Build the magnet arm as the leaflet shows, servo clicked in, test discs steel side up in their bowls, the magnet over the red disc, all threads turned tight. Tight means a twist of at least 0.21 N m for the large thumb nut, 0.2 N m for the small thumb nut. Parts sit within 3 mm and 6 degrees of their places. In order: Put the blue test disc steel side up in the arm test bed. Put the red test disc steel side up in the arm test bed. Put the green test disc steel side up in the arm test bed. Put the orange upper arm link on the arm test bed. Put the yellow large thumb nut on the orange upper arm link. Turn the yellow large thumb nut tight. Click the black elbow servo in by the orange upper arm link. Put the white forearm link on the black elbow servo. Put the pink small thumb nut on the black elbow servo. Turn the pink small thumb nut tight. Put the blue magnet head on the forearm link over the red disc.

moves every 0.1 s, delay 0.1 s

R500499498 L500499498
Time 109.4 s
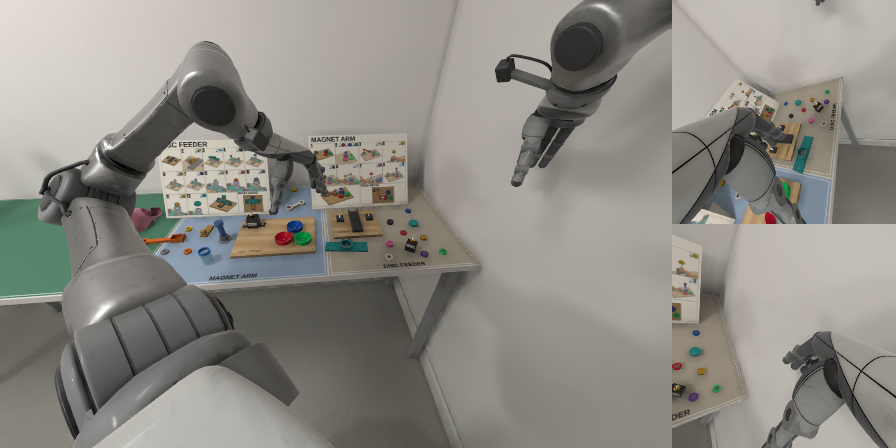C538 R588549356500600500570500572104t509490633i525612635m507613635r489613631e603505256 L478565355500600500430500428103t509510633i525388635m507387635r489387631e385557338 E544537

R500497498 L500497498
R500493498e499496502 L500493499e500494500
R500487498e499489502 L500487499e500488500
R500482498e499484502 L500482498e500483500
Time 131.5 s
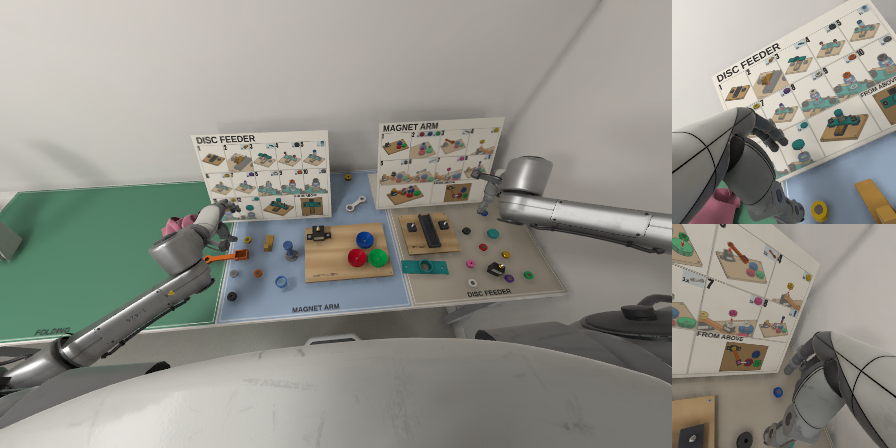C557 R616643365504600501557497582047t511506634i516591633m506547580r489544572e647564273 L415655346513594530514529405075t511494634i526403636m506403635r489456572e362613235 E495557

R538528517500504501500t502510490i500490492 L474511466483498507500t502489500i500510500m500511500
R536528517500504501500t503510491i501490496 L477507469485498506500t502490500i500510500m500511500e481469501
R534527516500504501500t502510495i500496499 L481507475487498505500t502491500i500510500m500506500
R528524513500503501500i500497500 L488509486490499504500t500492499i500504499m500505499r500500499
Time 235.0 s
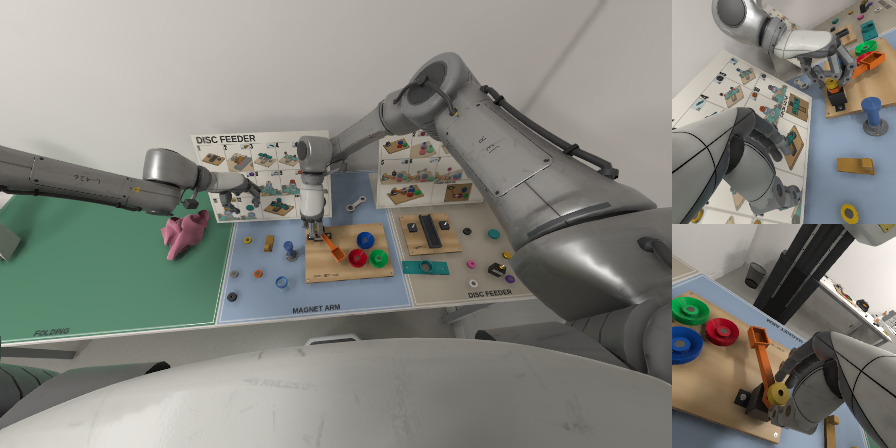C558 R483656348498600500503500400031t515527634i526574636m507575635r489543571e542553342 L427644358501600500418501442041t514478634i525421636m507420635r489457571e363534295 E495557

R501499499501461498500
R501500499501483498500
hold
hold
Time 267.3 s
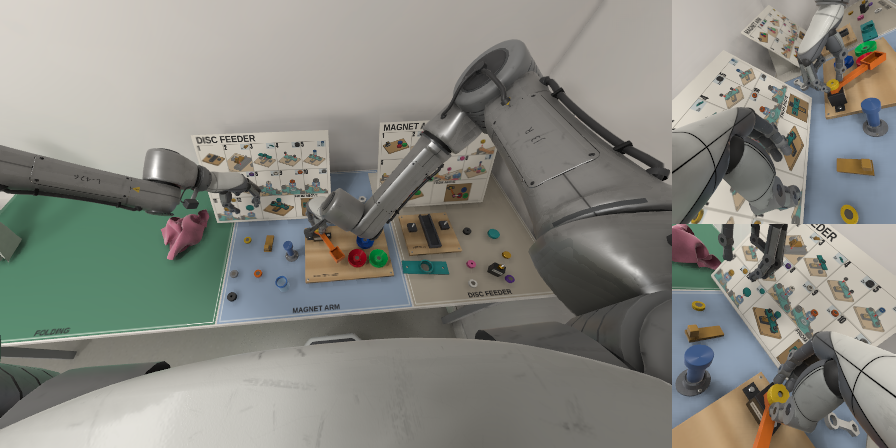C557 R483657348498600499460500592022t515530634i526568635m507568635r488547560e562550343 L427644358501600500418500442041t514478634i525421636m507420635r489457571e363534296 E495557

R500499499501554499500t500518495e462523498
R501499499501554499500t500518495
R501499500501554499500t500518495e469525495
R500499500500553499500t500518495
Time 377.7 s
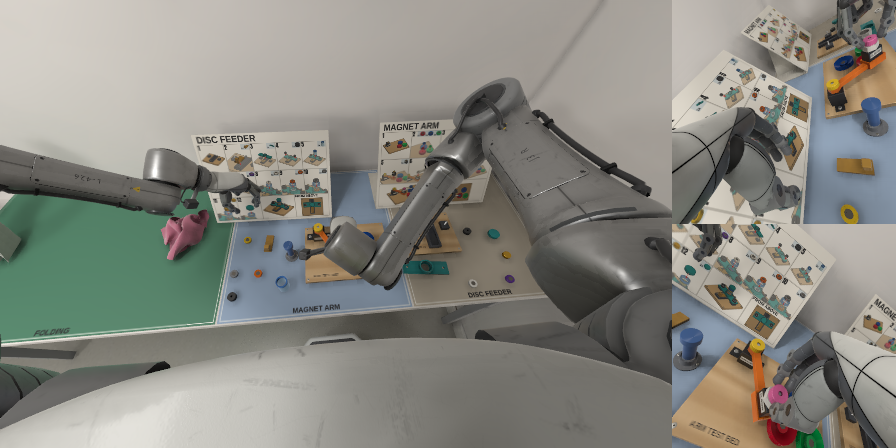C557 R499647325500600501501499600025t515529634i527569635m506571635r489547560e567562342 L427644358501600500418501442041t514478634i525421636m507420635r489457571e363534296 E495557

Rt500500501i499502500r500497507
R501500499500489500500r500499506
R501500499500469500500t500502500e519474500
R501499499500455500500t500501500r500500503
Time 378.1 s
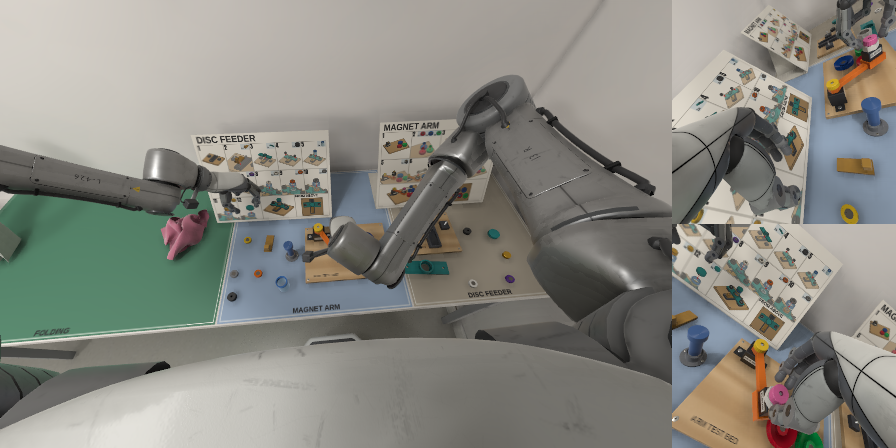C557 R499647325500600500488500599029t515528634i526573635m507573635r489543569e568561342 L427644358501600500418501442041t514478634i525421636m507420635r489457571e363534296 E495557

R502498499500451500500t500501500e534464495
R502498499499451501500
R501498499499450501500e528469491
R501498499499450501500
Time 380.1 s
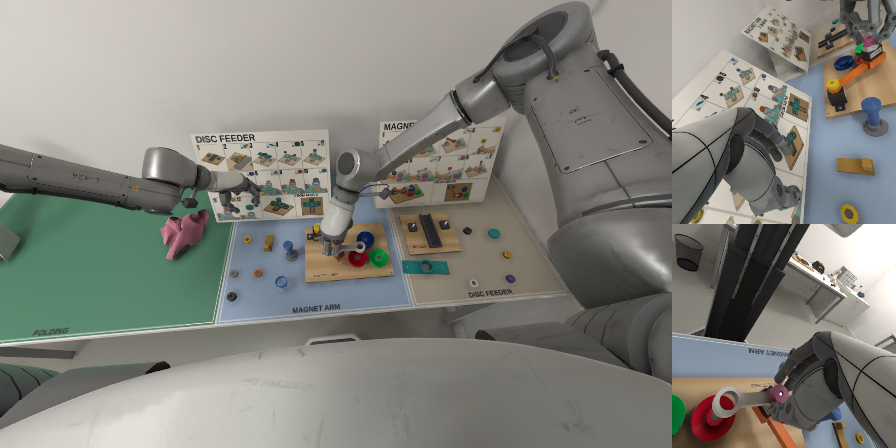C557 R499646325500600500450500414022t515532634i526571635m507569635r489543571e573540341 L427643358501600500418501442041t514478634i525421636m507420635r489457571e363533295 E495557

Rt500499500m499500500
Ri500496501
Ri500496501m500501500
Rt500503500i499500500m500499500
Rt501513497i499496498m500494498r500500498
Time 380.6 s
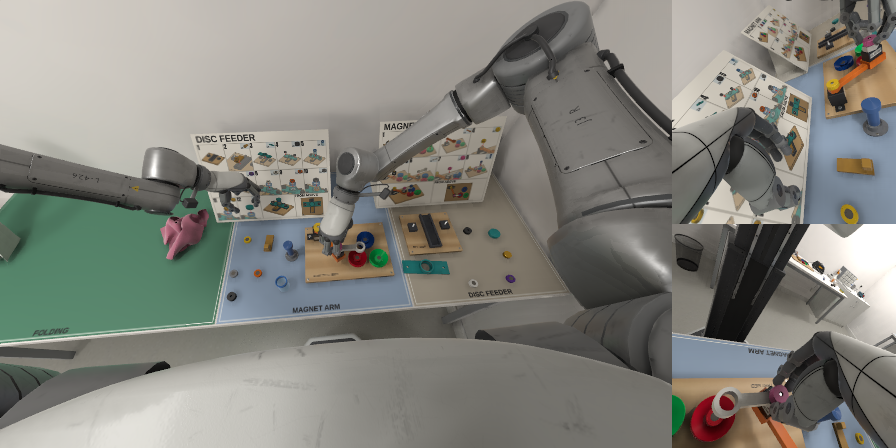C557 R499646325500600500450500414021t515531635i526567636m506569636r489543571e573540341 L427643358501600500418501442041t514478634i525421636m507420635r489457571e363533295 E495557

Rt502519495i498493497m500491497r500500497
R501499499500511500500t502519494i499491497m500491496r500500497
R501499499500531500500t502521492i498490496m500490495r500500497
R501499498500545500500t502525491i498488496m499488495r500500497
R501499498500549501500t503528489i497487495m499486494r500500497
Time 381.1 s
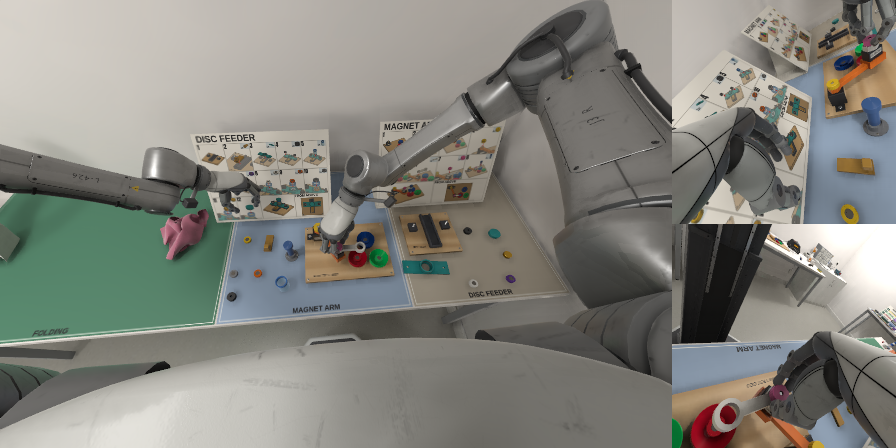C558 R499646325501600500426500433018t516533634i526566635m507568635r490543567e577539340 L427643358501600500418501442041t514478634i525421636m507420635r489457571e363533295 E495557

R500499500501549501500t503531487m499483493r500500497
R499499501501549501500t504534485i497488495m499481491r500501497
R498499503501550501500t503532486r500501497
R499499504501550501500t503532486i498491497m499479490
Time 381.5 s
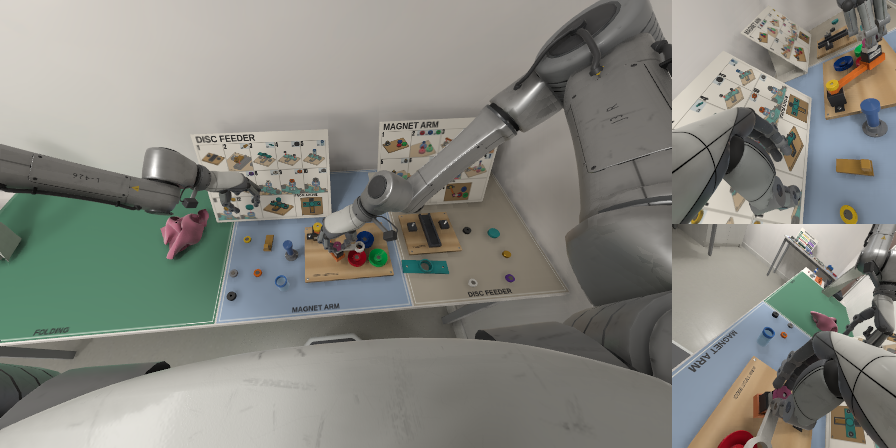C557 R499646324500600499400500501014t516536633i525561633m507570636r489544563e585536338 L427643358501600500418500442041t514478634i525421636m507420635r489457571e363533296 E495557

R500499506502549500500t503531486i499495498m499478489r500501498
R501500507502550500500t503532486i499495499m498475489e485521507
R503500508502550500500t502530486i499497499m497473487r500501499e479525508
R504500508501550499500t502530486i499500500r499502499e473529507
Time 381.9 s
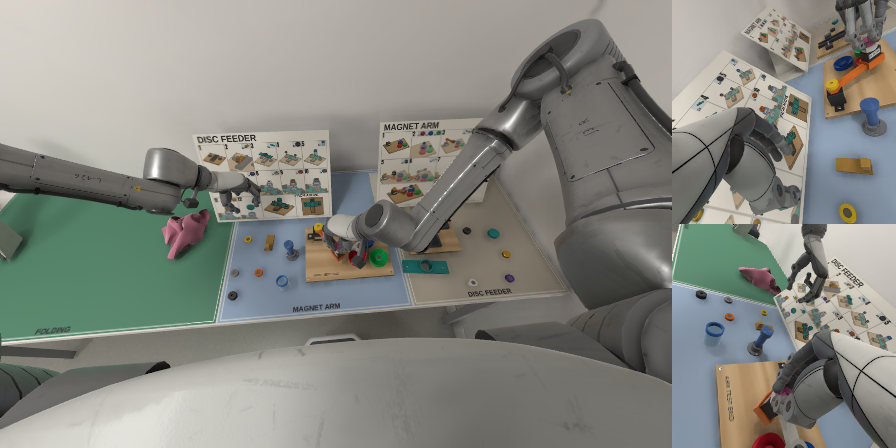C557 R498647324499600499427500569008t517539633i524554632m504571636r489545561e582544340 L427644359501600500418501442041t514478634i525421636m507420635r489457571e364534297 E495557

R505501507501550499500t502531486i500503501m501471485e468531506
R506502506501550498500t503530486i499498499m495477490e468534504
R507501505501539498500t503530486e475528501
R509502504501519498500t503530486
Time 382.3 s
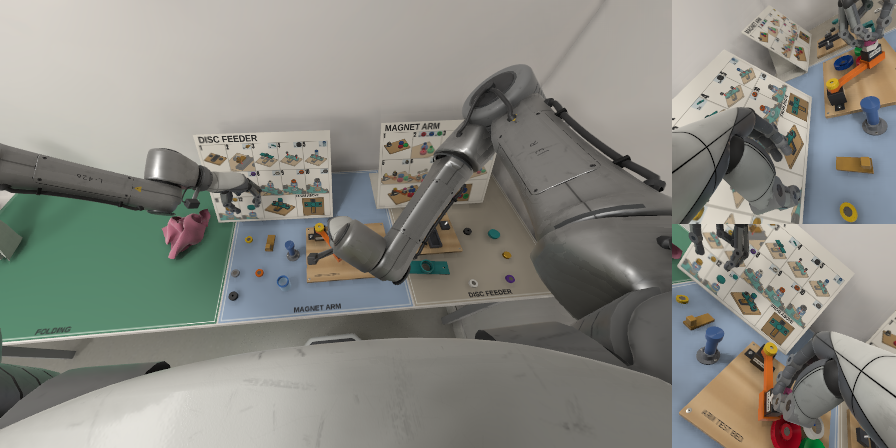C557 R498646325498600499490501600003t517541632i523550629m510572637r489547560e571557343 L428644359501600500418501442041t514478634i525421636m507420635r489457571e365534297 E495557

Rt503528487
Rt503528486m495476489
Rt503529486
Rt501515495m497487496
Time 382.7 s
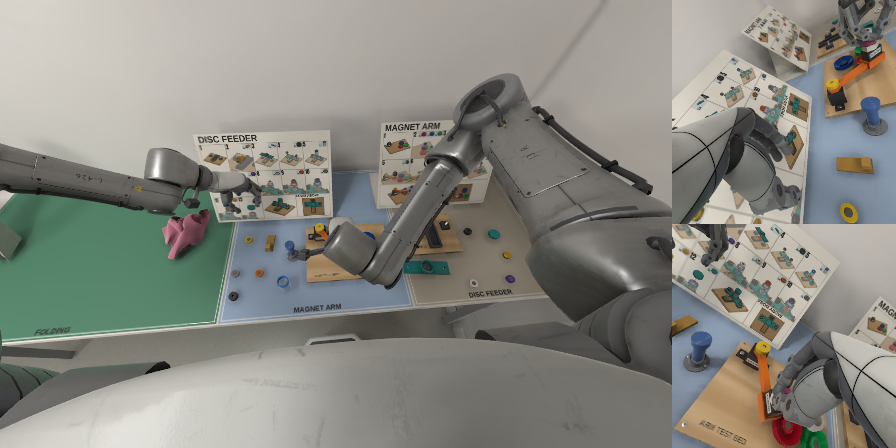C557 R498646325498600500499500600004t517541632i523550629m510572637r489547560e568561343 L428644358501600500418501442041t514478634i525421636m507420635r489457571e365534297 E495557

Rt500501500m501500500
Rt500500499i500501500
Rt500500499m500500499
Ri500502500m500500499
Rt500501500i500503501m500501500
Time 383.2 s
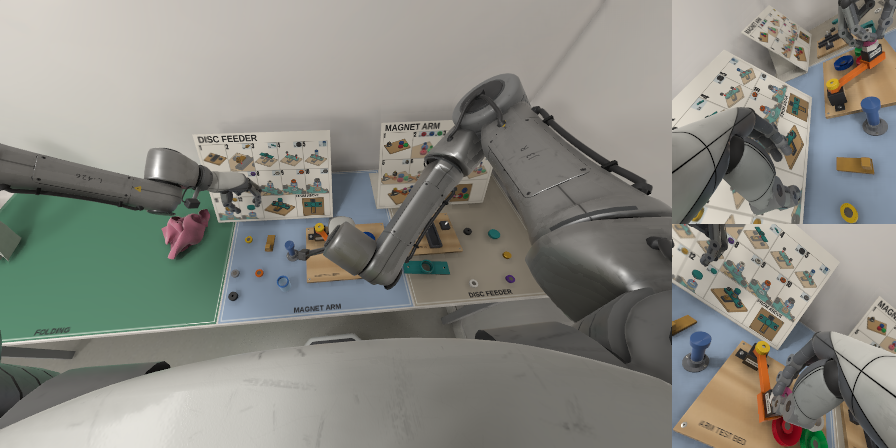C557 R498646325499600500499500600007t517538632i523550629m512574637r489547560e568561342 L428644358501600500418501442041t514478634i525421636m507420635r489457571e365534296 E495557

Rt499496500i500508502m500504499
Rt498489501i502520505m499506498r500498505
Rt497483501i502528506m496507498r500499505
R510502504501501499500t498487501i502534507m496503499r500499506
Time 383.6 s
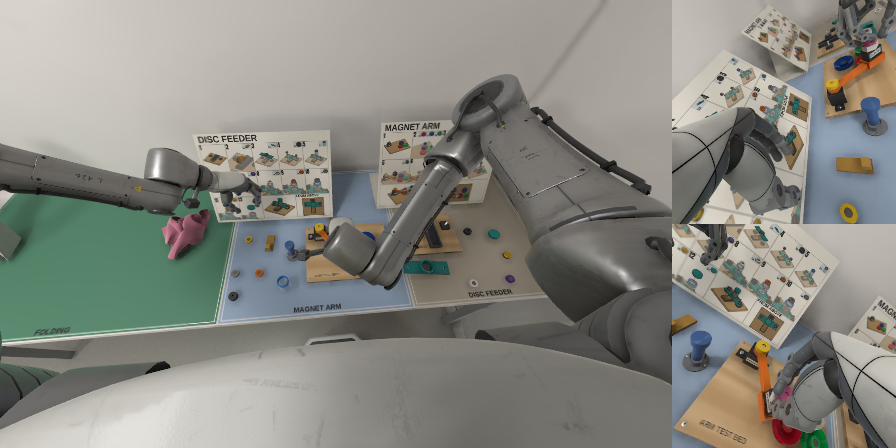C557 R498647324499600500500500600018t516532633i524552628m511579636r489546563e568561343 L428644358501600500418501442041t514478634i525421636m507420635r489457571e365534297 E495557

Rt499494501i502539507m497500500r501499506
Ri501544506m499498500
Ri501547505r500498504
Ri499507501r500499502
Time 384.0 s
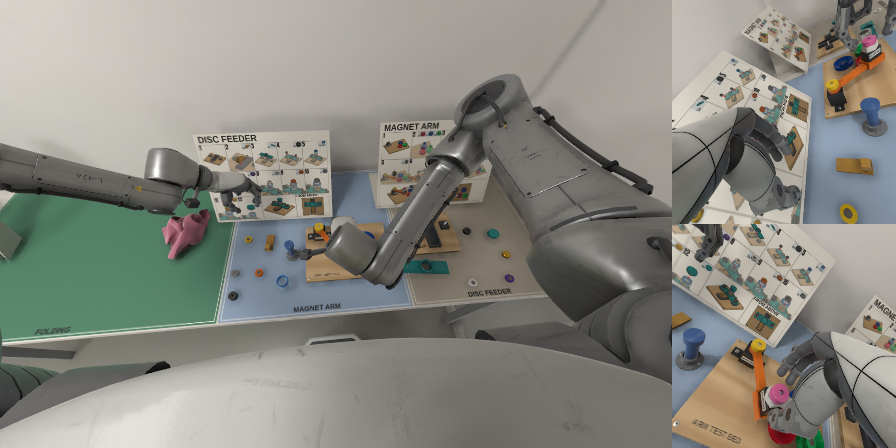C557 R500647326500600501501499600047t514522634i526592635m507580635r489544570e567561343 L428644359501600500418501442041t514478634i525421636m507420635r489457571e364534297 E495557

Ri500485501
Ri500479501
hold
hold
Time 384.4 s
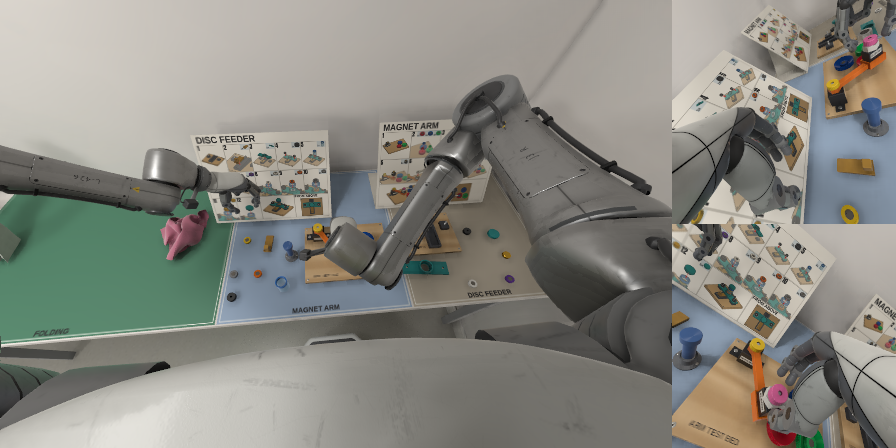C557 R499647325500600501501499600042t514523634i526582636m507579635r489543571e567561342 L427644358501600500418501442041t514478634i525421636m507420635r489457571e363534296 E495557

Ri500498500
hold
hold
R501499499
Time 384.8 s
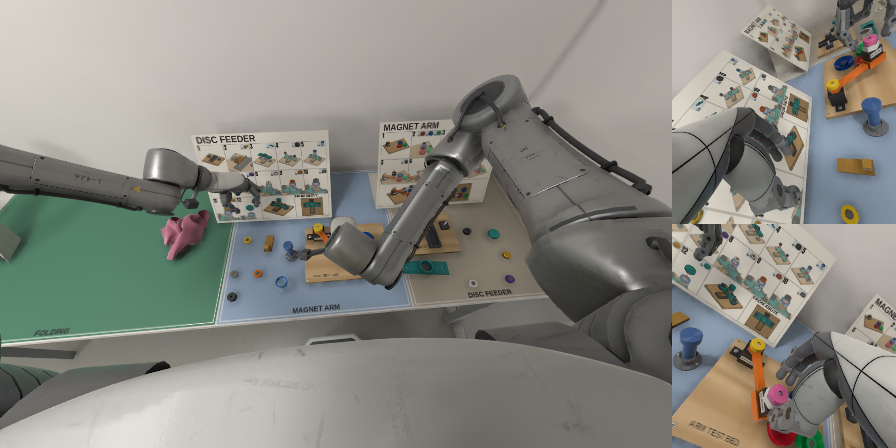C557 R499647325500600500501500600040t514523634i525579636m507579635r489543571e566561342 L427644358501600500418500442041t514478634i525421636m507420635r489457571e363534295 E495557

hold
R502499499
hold
hold
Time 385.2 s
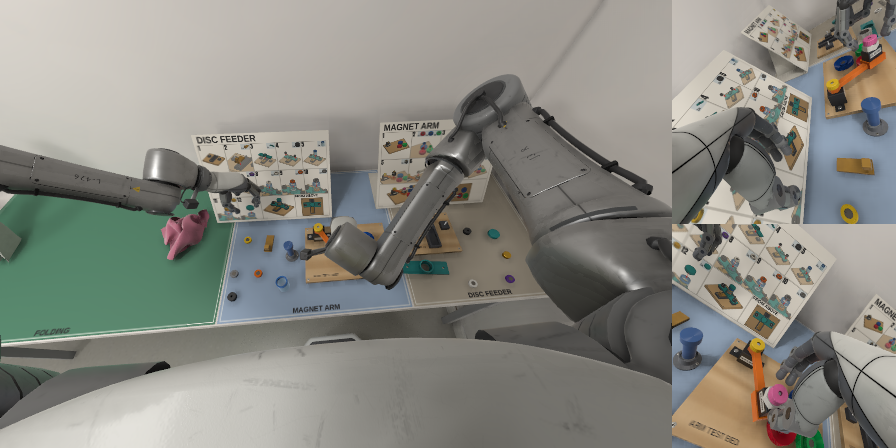C557 R499647325500600501501499600040t514523634i525579636m507579635r489543571e567561342 L427644358501600500418501442041t514478634i525421636m507420635r489457571e363534296 E495557

hold
L502499498
R501495499 L508499493
R501489499 L515499487
R501483499 L523498481
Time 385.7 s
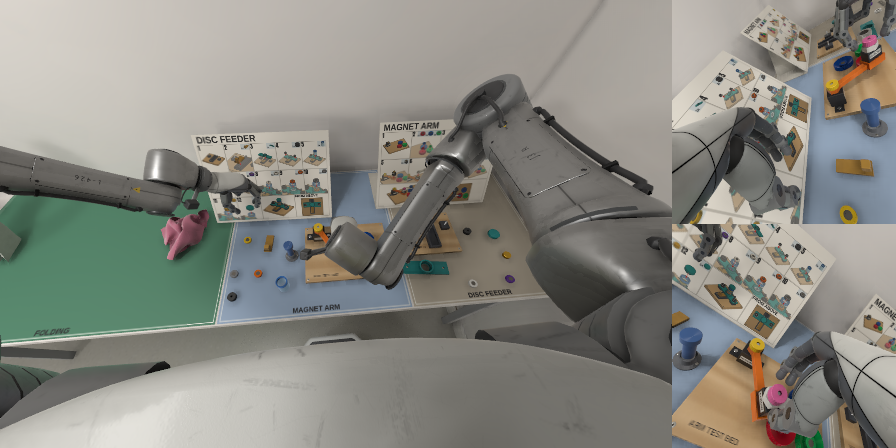C557 R499646325500600500500500600040t514523634i525579636m507579635r489543571e567560342 L428644357501600500418500442041t514478634i525421636m507420635r489457571e363535295 E495557

R501479501e502482501 L530497476500501500500
R501475508e507473501 L535498471e498516500
R502472517e513469500 L539499468
R504472528e520466497 L541499467
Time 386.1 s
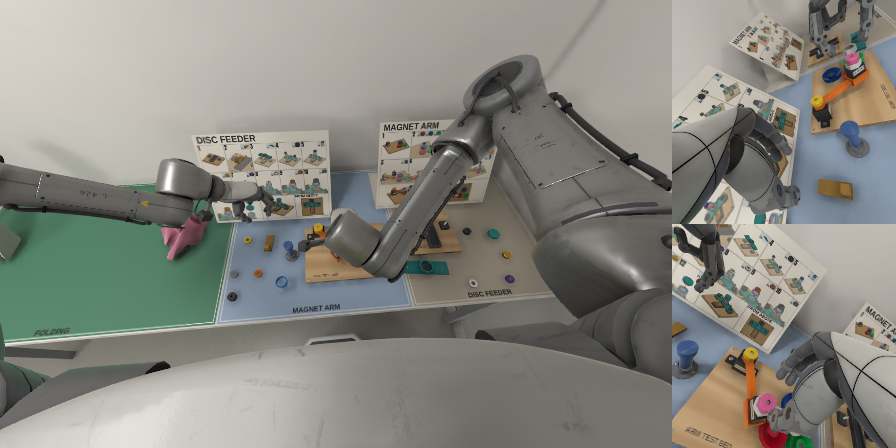C557 R499638327499600501500499600040t514523634i525579636m507579635r489543571e569553342 L440643347500600500418500443041t514478634i525421636m507420635r489457571e360541293 E495557

R505474537e521466494 L539500468500501500500
R505476542e523470493 L533502473
R506478544e522474492 L526505479
R510477542e523475491 L516509487500500500500
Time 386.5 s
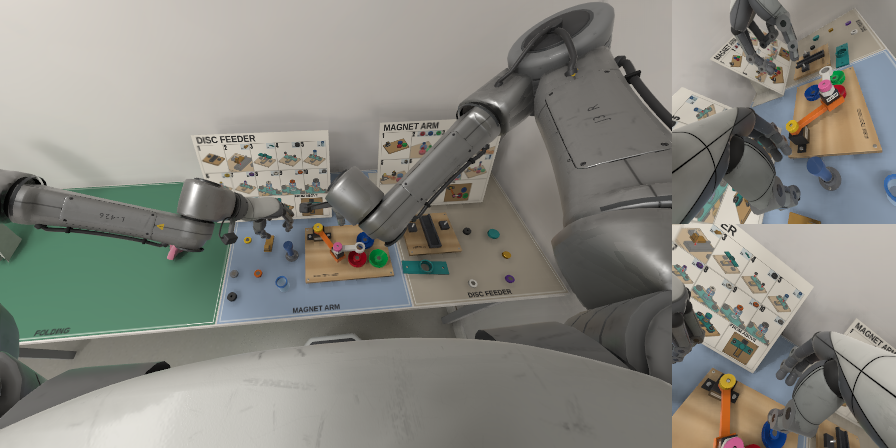C557 R500627342500600500500500600040t514523634i525579636m507579635r489543571e577538340 L456644334500600500418500443041t514478634i525421636m507420635r489457571e361552295 E495557

R515474539 L507511493
R522472531 L502507497
R527472523 L501502498
R527477516
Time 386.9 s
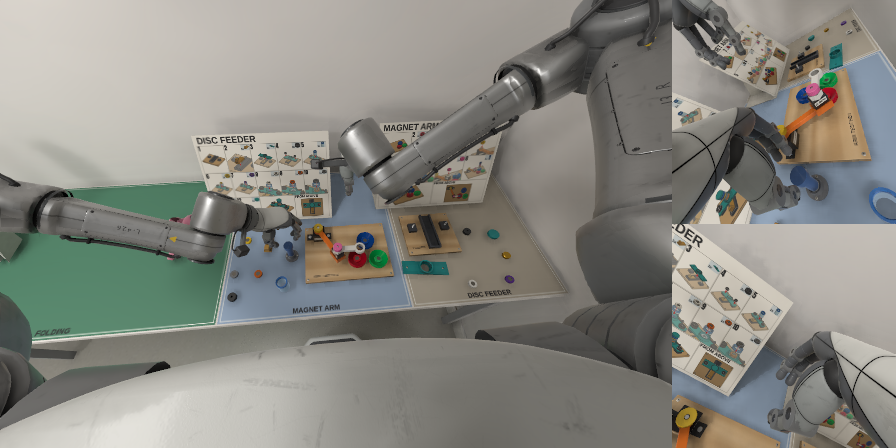C557 R507616359500600500500500600040t514523634i525579636m507579635r489543571e588528335 L460648330500600500418500443041t514478634i525421636m507420635r489457571e363558297 E495557

R524484510
R515497505e511496493
R507507502
R502507500
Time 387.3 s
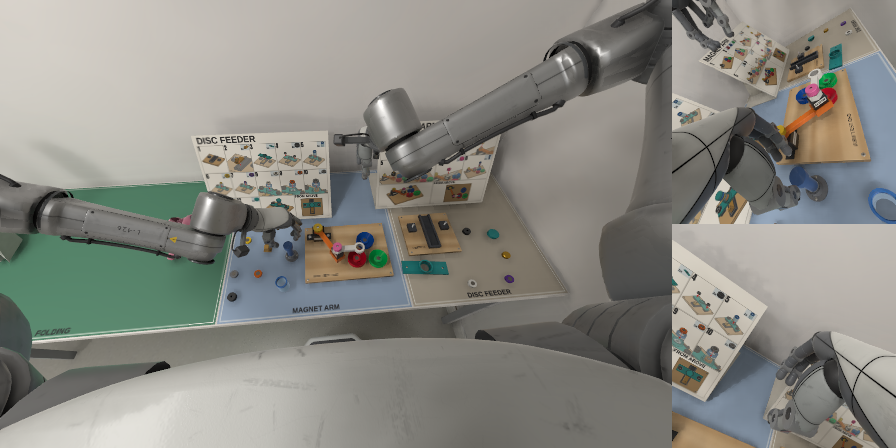C557 R516610365499600500500500600040t514523634i525579636m507579635r489543571e598523329 L460648330500600500418500443041t514478634i525421636m507420635r489457571e362558297 E495557

hold
hold
hold
hold
